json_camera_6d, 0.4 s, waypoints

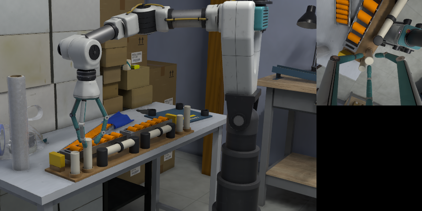R -228 115 1385, -2 97 24, 81 16 -57, 43, tips 0 -28 199, 24 14 200, -24 14 200. Base. Camera 1307, 2 -97 -24
{"arm": {"position": [-0.228, 0.115, 1.385], "rotation": [0.587, -0.180, 0.790, 0.809, 0.158, -0.565], "gripper": 0.043, "thumb": [0.000, -0.028, 0.199], "index": [0.024, 0.014, 0.200], "middle": [-0.024, 0.014, 0.200]}, "base": [0.000, 0.000, 0.000]}

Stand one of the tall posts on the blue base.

{"arm": {"position": [-0.228, 0.124, 1.386], "rotation": [0.587, -0.179, 0.790, 0.809, 0.160, -0.565], "gripper": 0.040, "thumb": [0.000, -0.025, 0.199], "index": [0.021, 0.012, 0.200], "middle": [-0.021, 0.012, 0.200]}, "base": [0.000, 0.000, 0.000]}
